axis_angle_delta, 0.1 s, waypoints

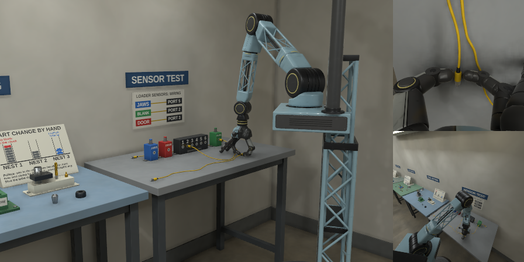R 408 -369 854, 0 0 -100, 92 -38 0, 17, tips 0 -21 158, 30 124 157, 0 19 160, -30 124 157. Base. Camera 3 1891 1397, 28 -94 -17, -96 -29 0

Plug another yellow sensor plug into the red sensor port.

position: 0.0 0.0 0.0; gripper: 0.7; thumb: 0.0 0.3 0.0; index: 0.0 -0.1 0.1; middle: 0.0 -0.7 0.0; ring: 0.0 0.0 0.0
base: 0.0 0.0 0.0
